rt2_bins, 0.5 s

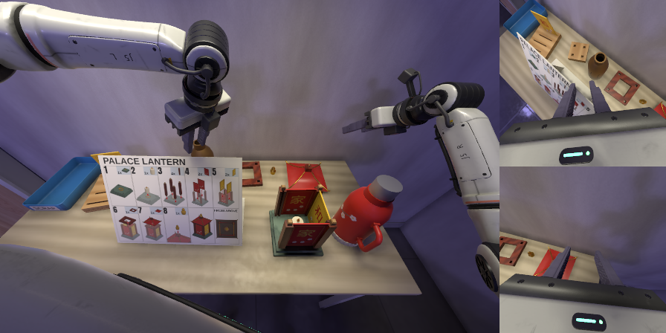R 743 -169 264, 64 31 -71, 43 -90 0, 60. L 452 287 300, 18 43 -88, 92 -38 0, 34. Base. Camera 147 25 586, 67 22 -71, 31 -95 0

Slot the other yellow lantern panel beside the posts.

0 128 128 128 128 128 128 135 129 227 127 134 126 173 188 128 128 128
